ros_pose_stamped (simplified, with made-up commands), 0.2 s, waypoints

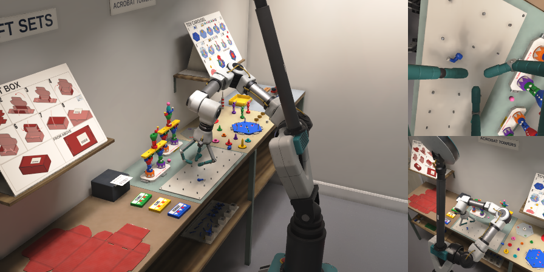R 506 40 60, 27 -1 -96, 93 -27 26, 29, tips 0 -21 167, 18 10 167, -18 10 168. Camera -229 1682 1002, 35 -84 -40, -92 -39 0
pose: {position: {x: 0.5062, y: 0.0403, z: 0.0600}, orientation: {x: 0.789, y: 0.599, z: 0.104, w: 0.088}}
gripper: {position: 0.0286}
thumb: {thumb_x: 0.0000, thumb_y: -0.0207, thumb_z: 0.1671}
index: {index_x: 0.0181, index_y: 0.0104, index_z: 0.1675}
middle: {middle_x: -0.0178, middle_y: 0.0102, middle_z: 0.1675}

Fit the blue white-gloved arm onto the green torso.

pose: {position: {x: 0.4850, y: 0.0419, z: 0.0372}, orientation: {x: 0.735, y: 0.675, z: 0.048, w: 0.043}}
gripper: {position: 0.0283}
thumb: {thumb_x: 0.0000, thumb_y: -0.0208, thumb_z: 0.1670}
index: {index_x: 0.0182, index_y: 0.0104, index_z: 0.1674}
middle: {middle_x: -0.0179, middle_y: 0.0103, middle_z: 0.1674}
